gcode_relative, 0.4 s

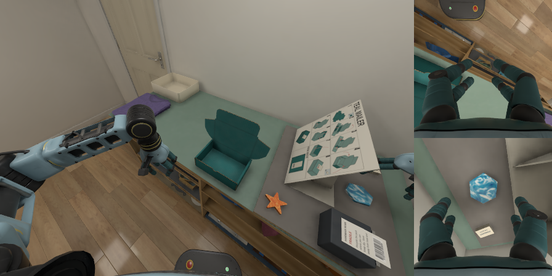R 427 -625 139, 0 0 -100, 70 71 0, 108, tips 19 -62 131, 19 62 131, -19 62 131, -19 -63 131. L 382 195 170, 0 0 -100, 0 100 0, 34, tips 19 25 131, 19 -25 131, -19 -25 131, -19 25 131. Base. Camera 133 7 615, 68 6 -73, 9 -100 0

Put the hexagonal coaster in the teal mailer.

T1 G91 G1 X-4.6 Y-1.0 Z-25.9 A0.0 B0.1 C-0.5 S108.3
T2 G91 G1 X0.0 Y-0.4 Z0.1
